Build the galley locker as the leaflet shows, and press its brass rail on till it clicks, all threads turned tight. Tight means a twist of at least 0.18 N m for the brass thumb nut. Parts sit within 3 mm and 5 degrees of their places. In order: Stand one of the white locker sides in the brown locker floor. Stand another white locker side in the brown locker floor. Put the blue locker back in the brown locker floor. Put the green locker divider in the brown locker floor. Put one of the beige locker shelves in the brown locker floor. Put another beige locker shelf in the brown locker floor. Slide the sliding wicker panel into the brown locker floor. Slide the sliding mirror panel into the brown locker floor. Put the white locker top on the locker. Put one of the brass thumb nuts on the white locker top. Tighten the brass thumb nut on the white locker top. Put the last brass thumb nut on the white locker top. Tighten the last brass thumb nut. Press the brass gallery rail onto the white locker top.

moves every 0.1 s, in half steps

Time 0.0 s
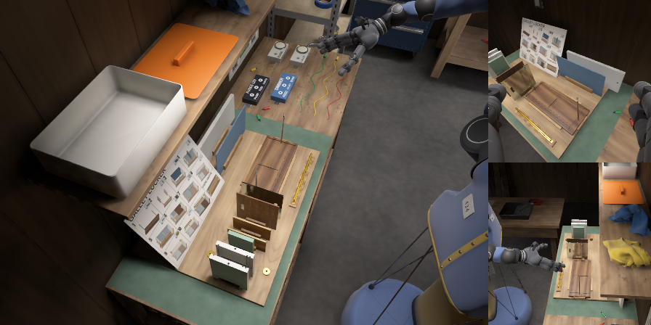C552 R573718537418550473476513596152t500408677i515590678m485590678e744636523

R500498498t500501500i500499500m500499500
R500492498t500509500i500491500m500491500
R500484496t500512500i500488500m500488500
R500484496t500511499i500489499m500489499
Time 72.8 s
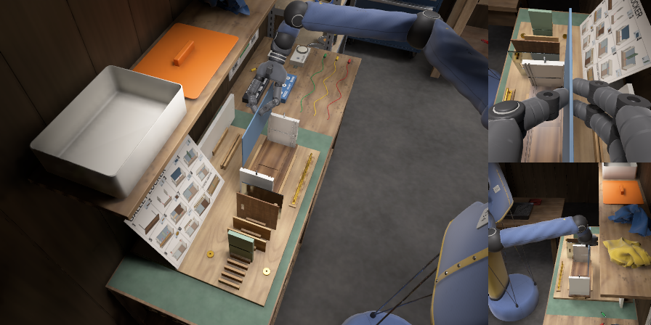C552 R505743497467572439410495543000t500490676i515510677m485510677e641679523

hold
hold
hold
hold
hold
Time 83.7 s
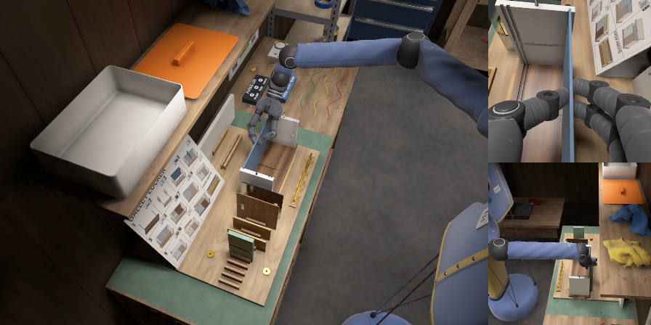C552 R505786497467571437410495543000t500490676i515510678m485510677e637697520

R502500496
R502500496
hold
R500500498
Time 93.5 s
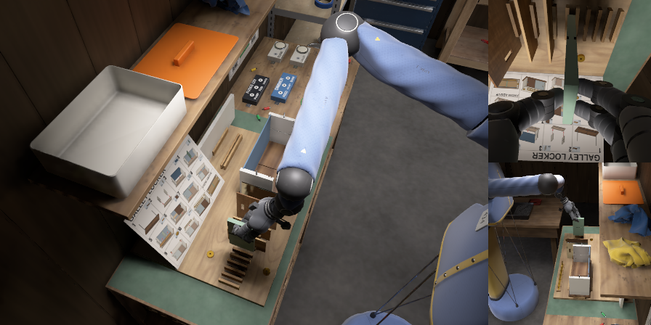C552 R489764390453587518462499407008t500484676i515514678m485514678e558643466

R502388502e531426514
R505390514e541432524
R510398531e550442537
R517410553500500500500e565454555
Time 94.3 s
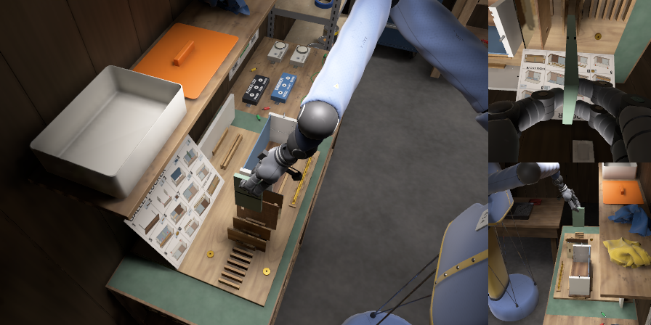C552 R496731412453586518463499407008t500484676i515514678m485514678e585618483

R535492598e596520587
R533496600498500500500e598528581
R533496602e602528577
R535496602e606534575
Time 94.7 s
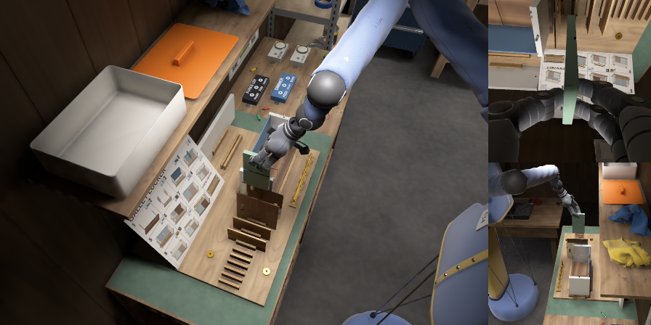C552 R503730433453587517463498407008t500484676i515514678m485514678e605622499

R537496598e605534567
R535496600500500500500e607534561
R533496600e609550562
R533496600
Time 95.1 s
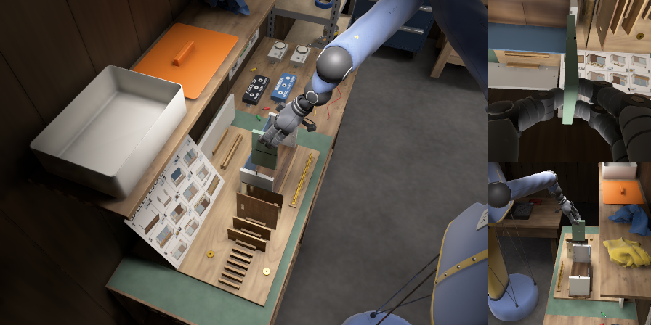C552 R511730455453587516464497407008t500484676i515514678m485514678e627629512

R535498600500500500500
R533504600
R531514596500500502500e598544533
R528534586e583546526
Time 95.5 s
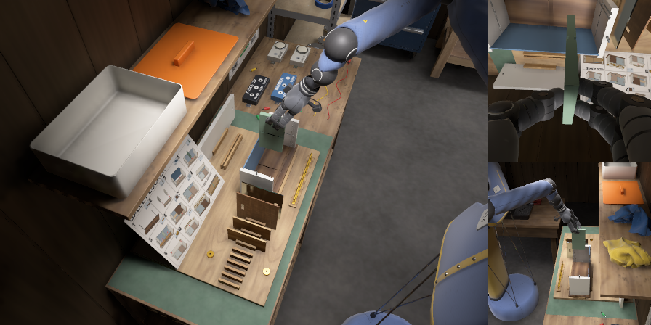C552 R518732476453587515464497407008t500484676i515514678m485514678e647638520

R520554571e563550521
R509578551500500500500e535554516
R502592530e517556513
R497602514e498550508
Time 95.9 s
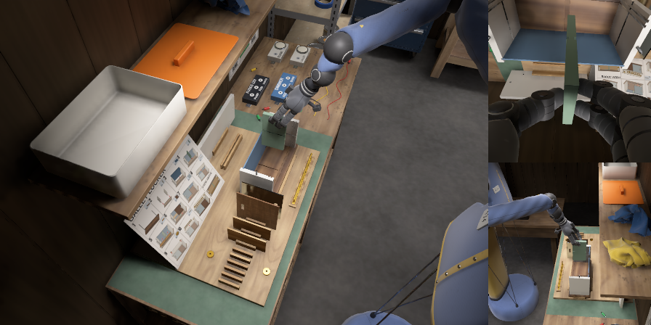C552 R520748489453587514464496407008t500484676i515514678m485514678e654648523

R494604504
R494602498
R494598498e482548503
R496588498
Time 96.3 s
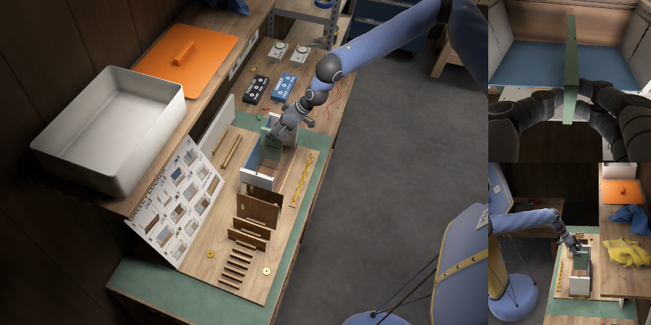C552 R519770490453587515464496407008t500484676i515514678m485514678e650657524

R496572498
R496552496
R496536496
R498518496
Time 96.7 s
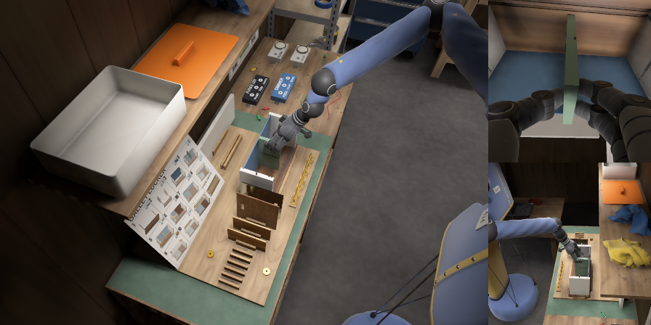C552 R518783490453587515464496407008t500484676i515514678m485514678e647663524

hold
R502496494
hold
hold
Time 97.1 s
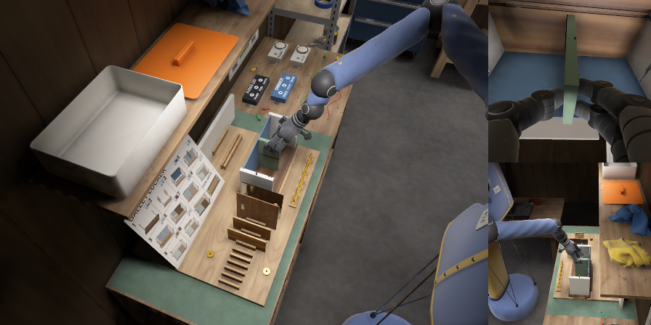C552 R518784490452587515464496407008t500484676i515514678m485514678e647664524

hold
R500500498502502500500
R498504496504502502500
hold
R500498496
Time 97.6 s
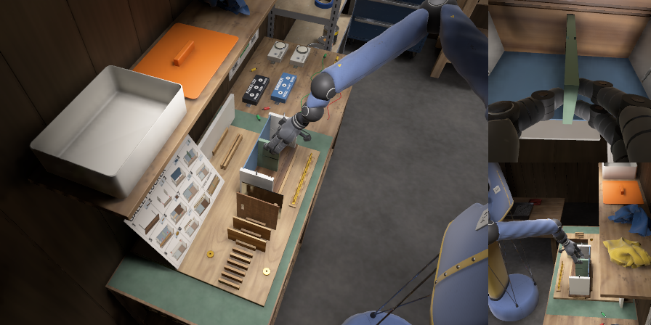C552 R518785490452586516463497407008t500484676i515514678m485514678e646665524

R500494498500502500500
hold
hold
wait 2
R500498498
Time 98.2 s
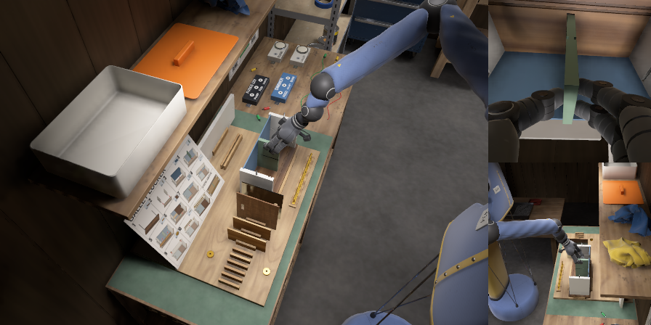C552 R517785490452586517463497407008t500484676i515514678m485514678e646665524

hold
R500500498
hold
R502500496
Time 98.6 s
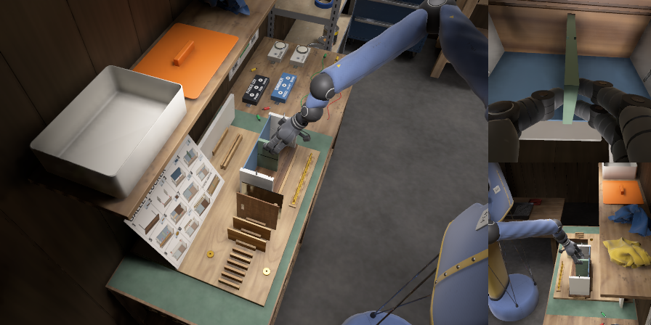C552 R517785491452586517463497407008t500484676i515514678m485514678e646665524

hold
R502498496t500525488i500479490m500479491
R500498496e498498500
R500500496
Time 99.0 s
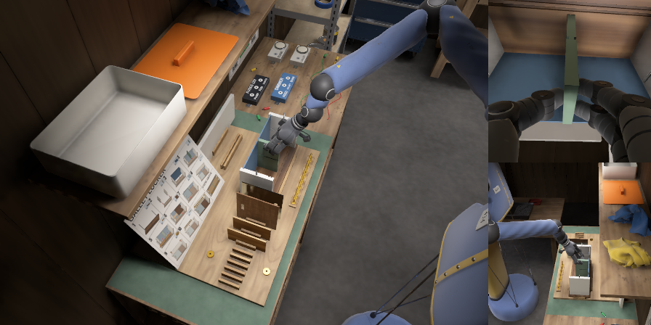C552 R517786490452586517463497407008t500484676i515514678m485514678e645665523

hold
R502500498
R502498498
R502500498
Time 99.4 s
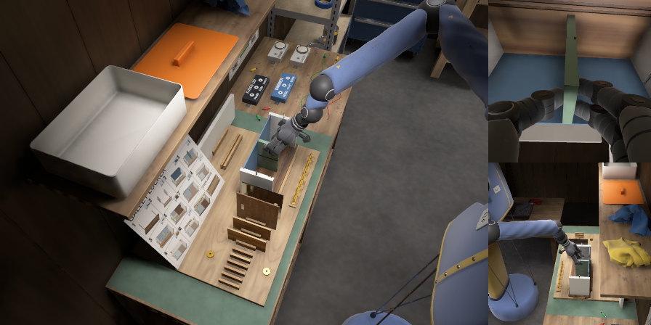C552 R517787490452586517463497407008t500484676i515514678m485514678e645665523

hold
R500498496
hold
hold
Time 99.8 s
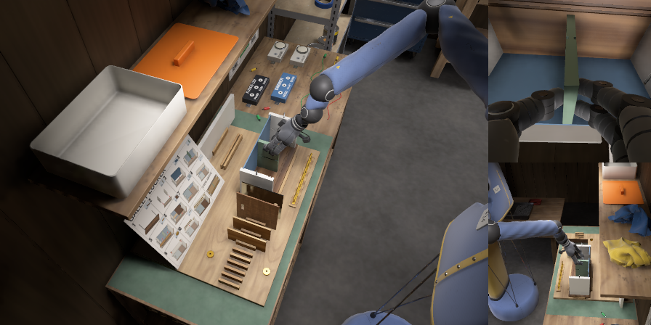C552 R517787490452586517463497407008t500484676i515514678m485514678e645665523

R502498498
hold
hold
R500500496t500513495i500489496m500489496
Rt500501500i500499500m500499500
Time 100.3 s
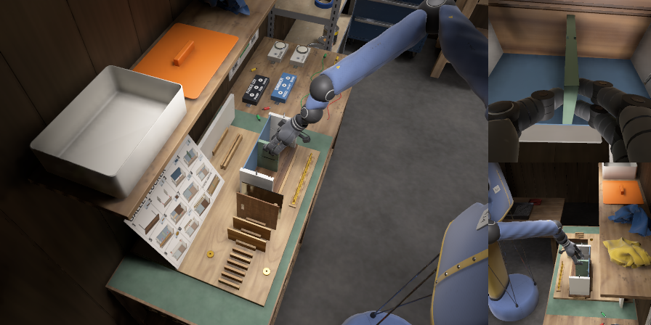C552 R517787490452586517463497407008t500484676i515514678m485515678e645665523

Rt500499500i500501500m500501500
Rt500498500i500503500m500503500
Rt500497499i500503499m500503499
Rt500495500i500506500m500506500
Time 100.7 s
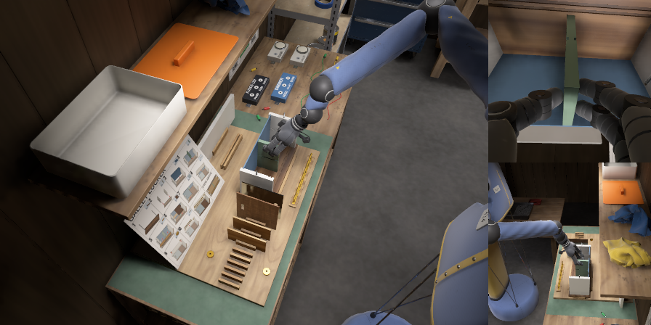C552 R517787490452586517463497407015t500480676i515518678m485518678e645665523

Rt500495500
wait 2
Ri500501500
R502496498
hold
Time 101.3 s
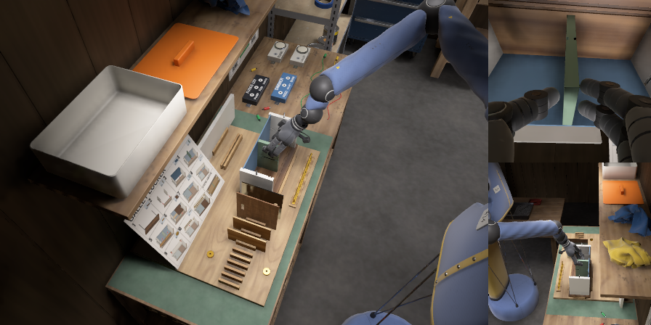C552 R517787490452586517463497407024t500476676i515522678m485522678e645665523

hold
hold
R506474494
R514450491
R521424485e528470503
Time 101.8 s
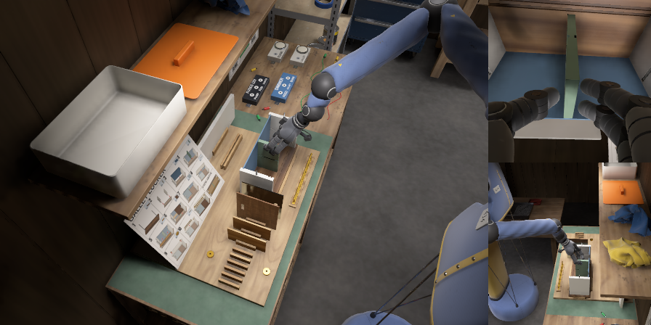C552 R519783490452586517463497407024t500476676i515522678m485522678e648664524

R525414479e526462501
R520410463e516460499
R515420443500500498500e492462494
R504436418502500496500
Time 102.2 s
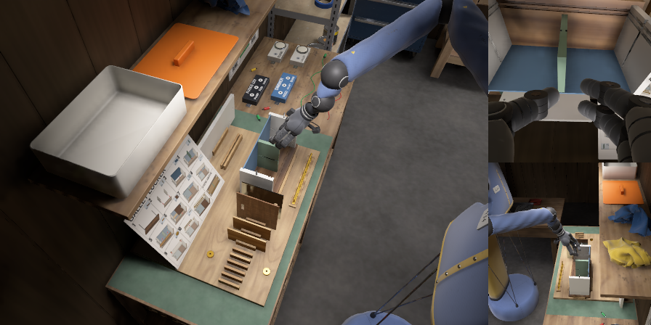C552 R523765483451586517463497407024t500476676i515522678m485522678e650655523

R495456402
R489468391502500496500e411466476
R489474391e405462469
R491478403502500498500
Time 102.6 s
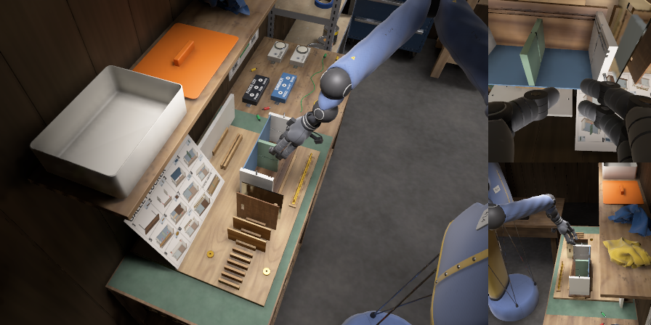C552 R521758463453586518463499407024t500476676i515522678m485522678e633647519

R494482420502500498500
R497486440
R498488456
R499494476
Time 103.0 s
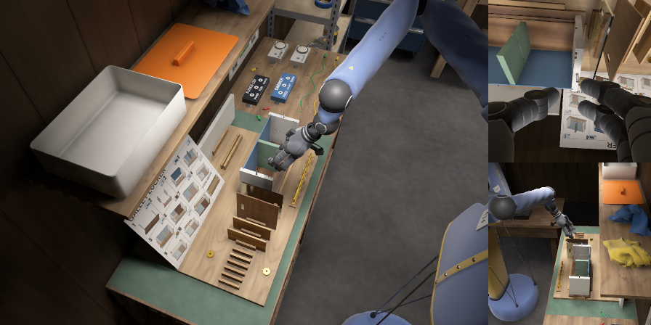C552 R520756450454587519463500407024t500476676i515522678m485522678e620643514

hold
R500498496
hold
hold
hold
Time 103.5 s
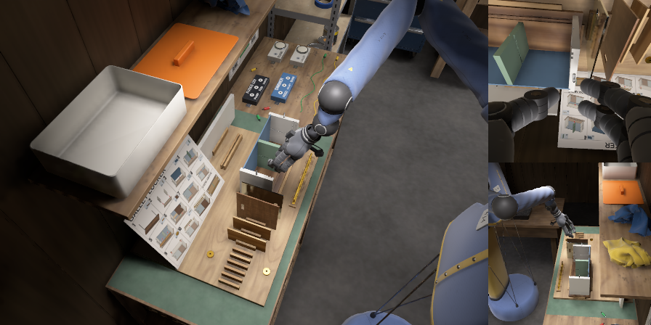C552 R519755449454587519463500407024t500476676i515522678m485522678e619642513

B497502500
B487507500
B474514499
R507490488502500500500 B462520499
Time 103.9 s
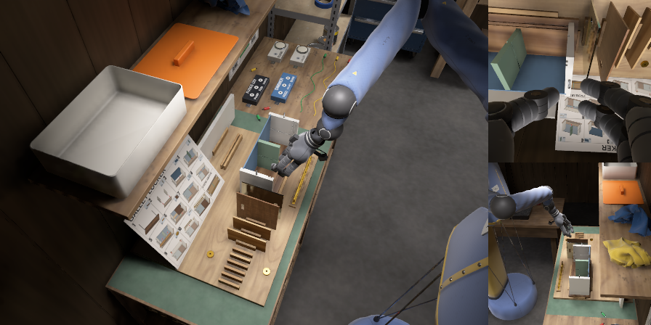C552 R524756443454587518463500407024t500476676i515522678m485522678e623642508

B453525499
B448527499
B448527499
B452525499
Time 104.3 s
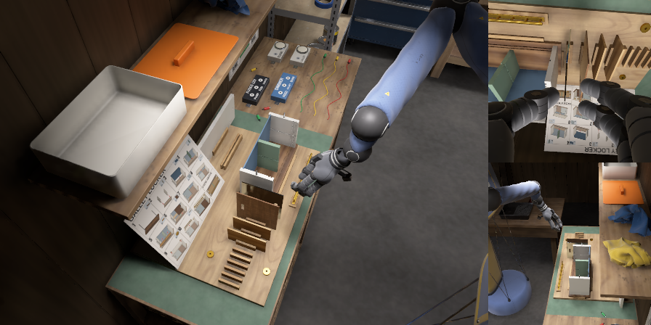C552 R539754422454587519462501407024t500476676i515522678m485522678e636642489

B461521499
B473515500
B487507500
hold
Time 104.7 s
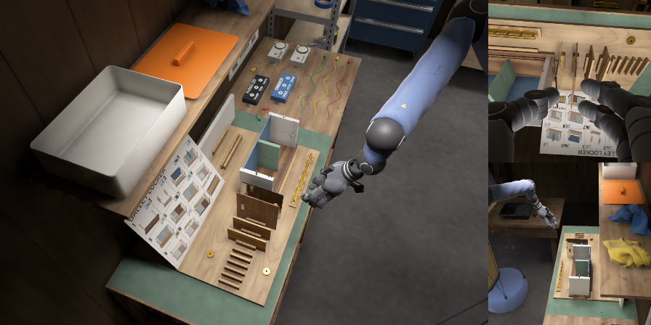C552 R545755415454587520462501407024t500476676i515522678m485522678e644643479

hold
hold
hold
hold
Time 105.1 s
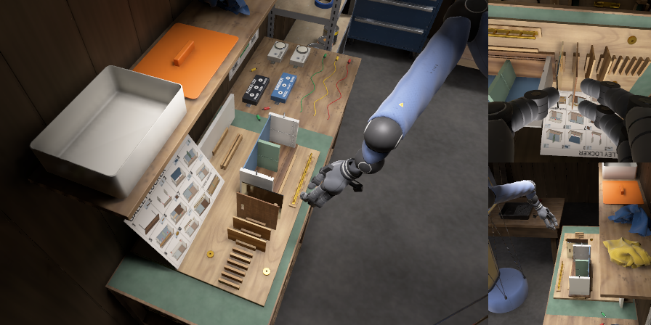C552 R545755415454587519462500407024t500476676i515522678m485522678e644642478

hold
hold
R500500500
hold
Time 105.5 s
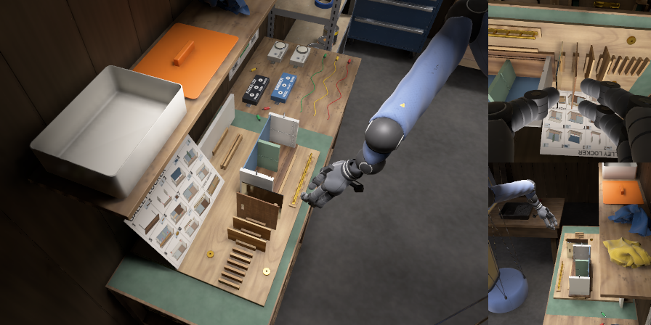C552 R545755415454587519462501407024t500476676i515522678m485522678e644642478

hold
R487510483500500498500t500504501i500496500m500496500
R471524471498500496500
R454540460498500494500t500501500i500499500m500499500
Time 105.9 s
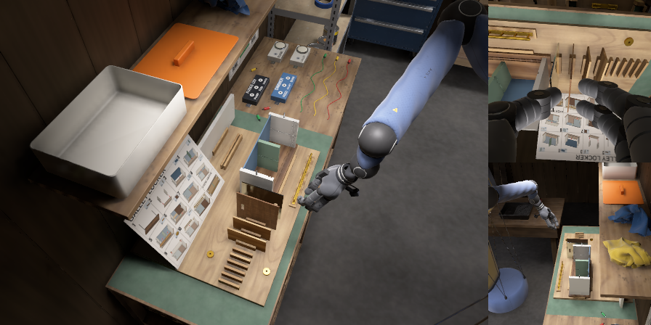C552 R541759412456588518462501407018t500479677i515519678m485519678e639643477

R442548453498500494500t500505498i500495499m500495499e424526468
R435556445496500492500t500502500i500499500m500499500e414530460
R433558443496500492500i500499500e416536458
R435562445496500492500t500499501e416542454
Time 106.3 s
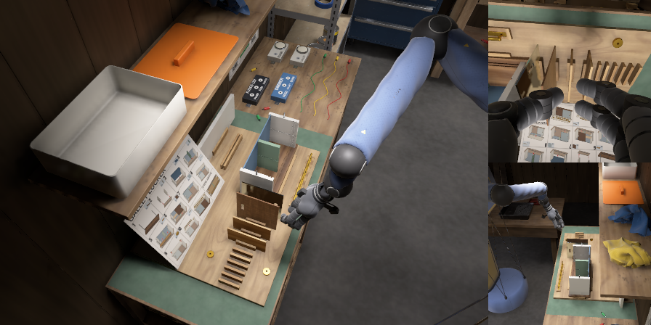C552 R527772401462591517462501407014t500481677i515518678m485518678e620649468

R436564449496500494500e422548454
R440572459496500494500e436556461
R445578473e450558467
R457572488498500498500
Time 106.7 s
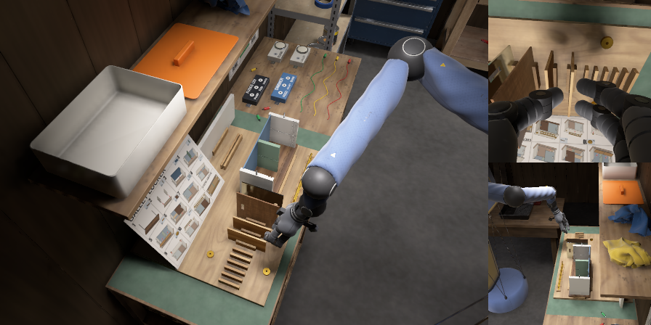C552 R514788395466593515462501408015t500481677i515518678m485518678e605659458

R470562498
R482550503
R488534505
R494516502
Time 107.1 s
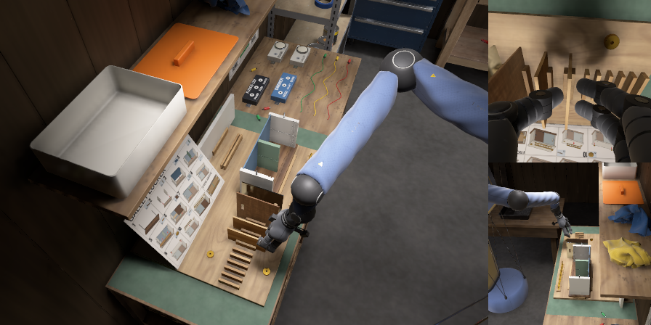C552 R510798396467593514462501408015t500481677i515518678m485518678e602667456

hold
hold
hold
R498506498
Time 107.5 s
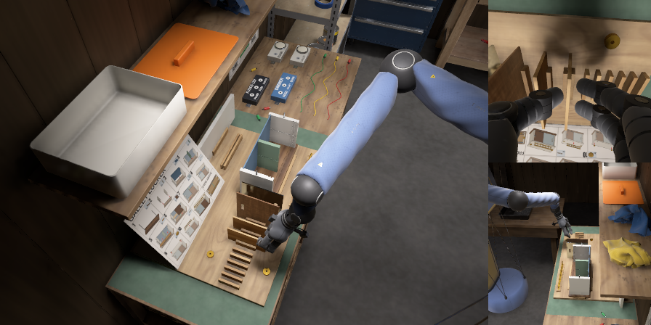C552 R510798395466593514462500408015t500481677i515518678m485518678e602667456

R494518500
R490528501e494522496
R488532503500498502500e496520498
R486530501
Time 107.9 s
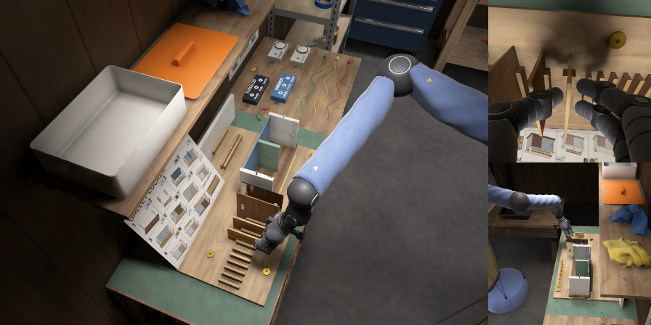C552 R507805397466593514462500407015t500481677i515518678m485518678e600670455

R492530502
R492518502
R496514502
hold
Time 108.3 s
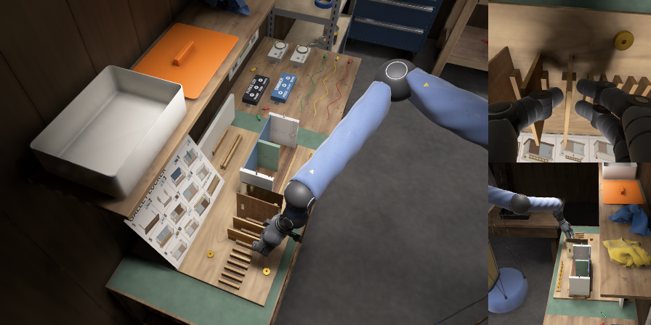C552 R506809397466593514463500407015t500481677i515518678m485518678e600674454

hold
hold
Rt500505500i500495500m500495500
hold
Rt500505500i500495500m500495500
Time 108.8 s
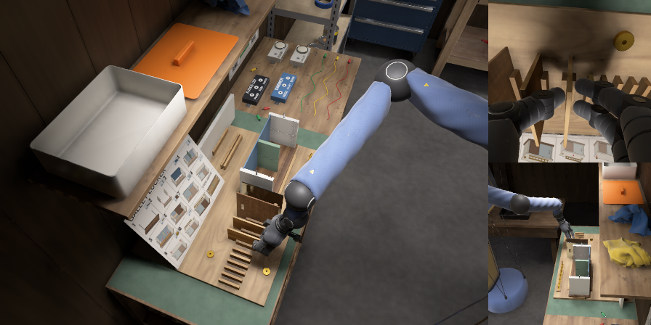C552 R506809397465593514463500407008t500484677i515514678m485515678e600674454

Rt500505500i500495500m500495500
Rt500505500i500495500m500495500
Rt500501499i500499499m500499499
Rt500511494i500492496m500492496
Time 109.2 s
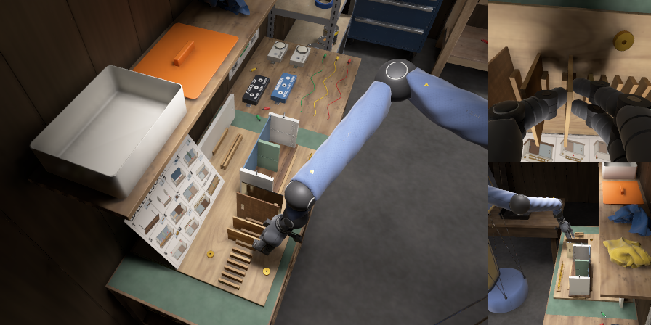C552 R506809397465593514463500407003t500486678i515512679m485512679e600674454

Rt500521489i500485493m500485493
Rt500527485i500480490m500479490
hold
Rt500525486
hold
Ri500480491
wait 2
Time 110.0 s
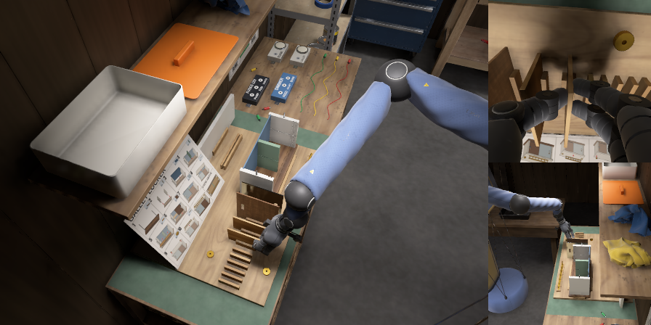C552 R506809397465593514463500407000t500489676i515511677m485511678e600674454

R500474496
R500452496
R502436496500502504500e511466511
R506434496498506508500e521470517
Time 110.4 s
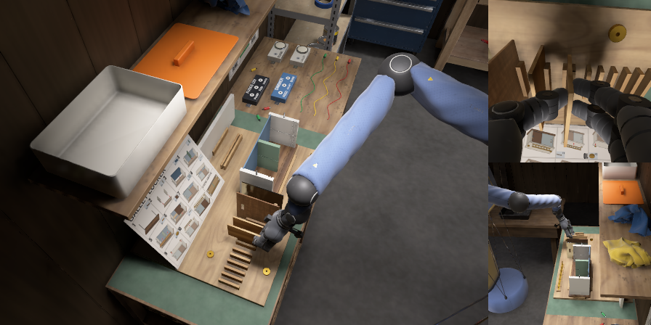C552 R506800397464592514462499408000t500489676i515511677m485511678e601670456

R510436495493510516500e533478530
R514442493491514520500
R514432493489518525500
R518432493489520527500
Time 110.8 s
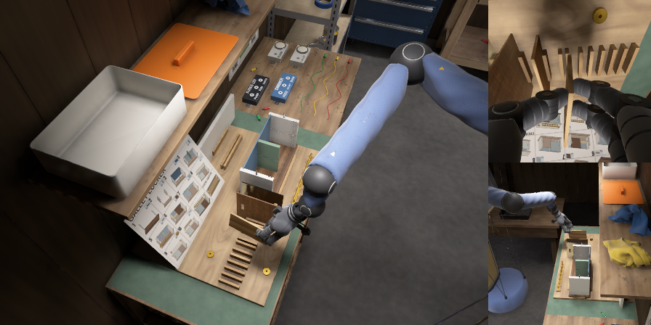C552 R508787396451586513453486413000t500489676i515511677m485511678e609666462

R518426491488520531500e554496541
R518426491488520531500e550496537
R518430493488520531500e552502535
R520440499489520529500e552508533
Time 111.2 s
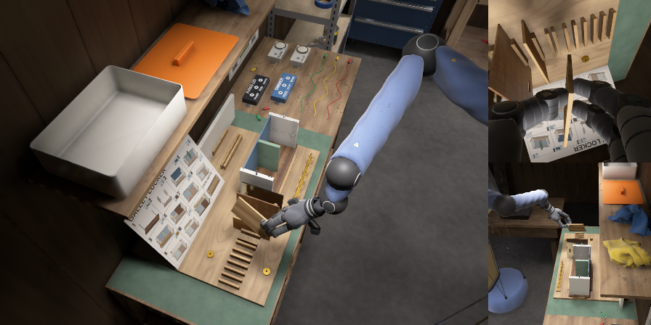C552 R512772395435575514446468422000t500489676i515511677m485511678e620664469

R524454507489520529500e558522535
R527466515488520531500e568534539
R533480526488520531500e580546546
R534490532488520531500e592556547
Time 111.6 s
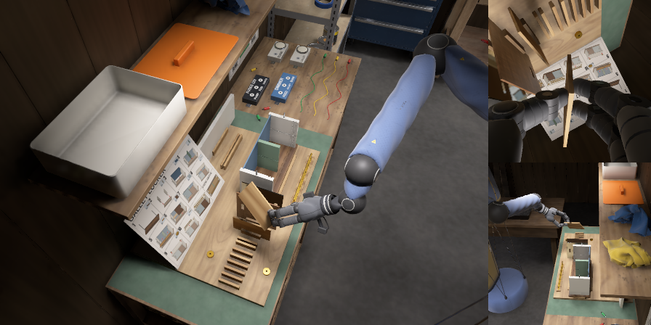C552 R517765400423561519444450434000t500489676i515511677m485511678e632669476

R534500534489516527500e604568545
R531504530491514524500e602580539
R525506527493512522500e595582529
R523504525495512520500e581570522
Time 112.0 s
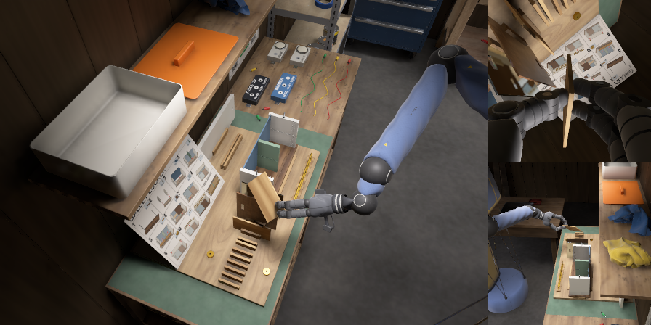C552 R523766407417550524446438444000t500489676i515511677m485511678e650683483

R521504525495510518500e569558516
R519502523495510518500e554550509
R519502523495510520500e536552502
R521504525495510520500e528558497
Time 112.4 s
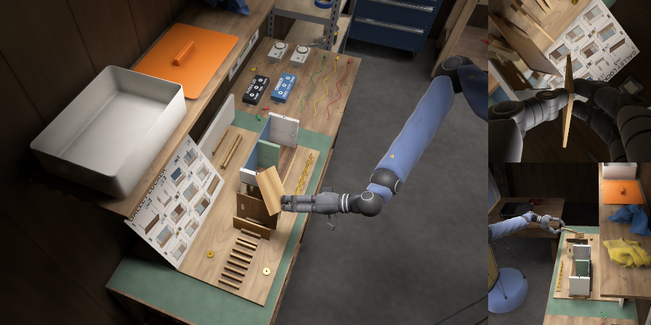C552 R527767412414542529449429451000t500489676i515511677m485511678e660695485

R521504527495510520500e522570491
R521506527495512522500e523578487
R523506529495512522500e525588483
R524508533495514524500e523590479
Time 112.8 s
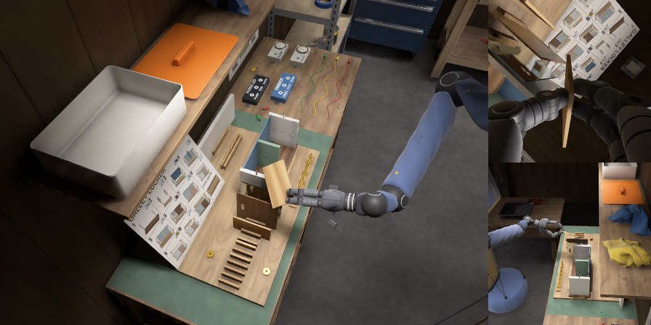C552 R532768418412533534455421459000t500489676i515511677m485511678e665708483

R528508535495516526500e515578479
R530508538493518528500
R534512542492522532500
R532512540492520530500t500524487
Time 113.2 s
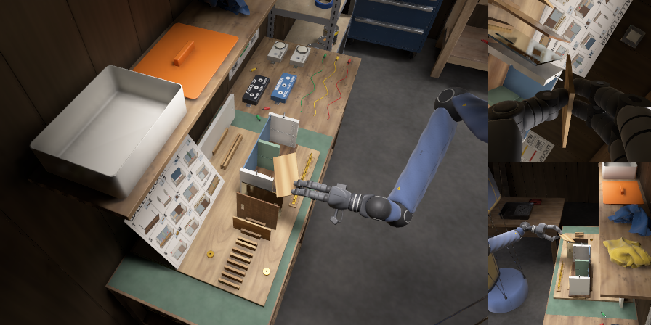C552 R538770427412519543466411470000t500489676i515511677m485511678e669722479

R528510531495518524500
R523506525495516520500e531566476
R519508521495514520500e552582469
R519516519497514520500e558588465
